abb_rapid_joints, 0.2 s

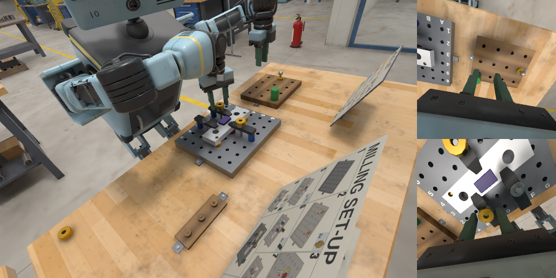R joints 135 -2 -92 101 -76 85 127, 355 97 99, 0 0 -100, -42 -91 0, 42. L joints 143 74 -90 125 -71 104 -125, 379 343 168, -1 0 -100, -2 100 0, 34. Torso joints 365. Base. Camera 812 -376 508, -58 49 -65, 73 66 -15
T_ROB_R: MoveAbsJ [135.0,-2.4,-92.1,100.9,-75.9,84.6,127.2], vmax, fine, tool0;
T_ROB_R: g_MoveTo 42.2;
T_ROB_L: MoveAbsJ [143.3,74.0,-90.4,125.2,-71.2,104.5,-125.5], vmax, fine, tool0;
T_ROB_L: g_MoveTo 34.1;
Set_torso [364.5];
Set_base [0.0,0.0,0.0];

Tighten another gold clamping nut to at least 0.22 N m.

T_ROB_R: MoveAbsJ [132.8,-2.4,-90.3,101.0,-77.7,86.8,100.3], vmax, fine, tool0;
